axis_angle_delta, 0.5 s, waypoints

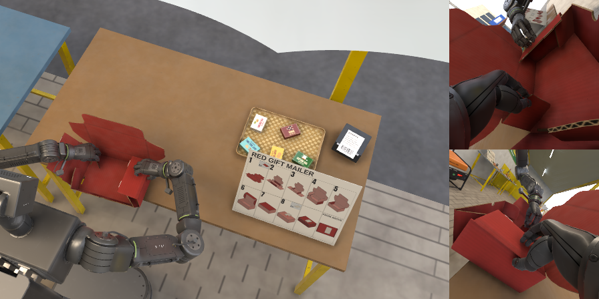R 452 -129 887, -2 38 -92, -6 92 38, 35, tips 13 16 105, 18 63 105, 3 64 105, -11 63 102, -23 65 92. L 459 85 866, 27 -15 -95, -47 84 -27, 0, tips 13 -35 104, 17 -45 106, 1 -43 105, -10 -43 102, -22 -39 90. Base. Camera -138 -606 2533, 44 12 -89, 34 -94 4

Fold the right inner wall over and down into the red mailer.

right position: 0.1 -0.1 -0.5; rotation: -0.89 0.45 -0.06 0.6; gripper: 3.1; thumb: 0.0 0.0 0.0; index: 0.0 -0.1 0.0; middle: 0.0 -0.6 0.1; little: 0.0 0.0 0.0
left position: -0.5 1.3 -1.1; rotation: 0.16 0.77 -0.61 14.2; thumb: 0.2 -1.2 -0.5; index: 0.0 0.7 -0.3; middle: 0.2 0.3 -0.2; ring: -0.1 0.2 -0.1; little: 0.0 -0.1 0.0
base: 0.0 0.0 0.0
